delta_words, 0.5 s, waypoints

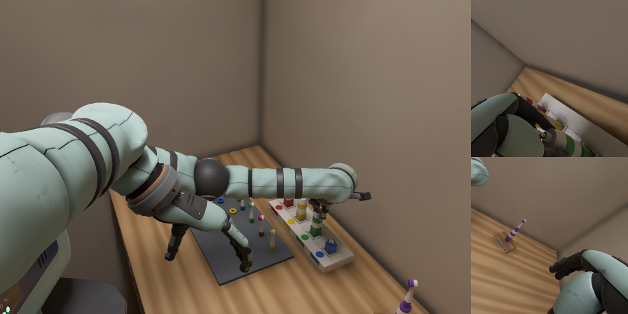R -44 382 349, 0 100 0, 99 0 -10, 81, tips 13 -10 103, 18 89 104, 3 90 105. L 213 685 774, 0 100 0, 20 0 -98, 13, tips 12 -21 105, 13 -58 105, 6 -37 62. Base. Camera 1586, -1 54 84, 100 2 0

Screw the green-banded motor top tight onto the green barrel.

R left 2 away 2 tipaway 0 L left 1 down 1 cw 57 close 13t502486496i502512497m500500496
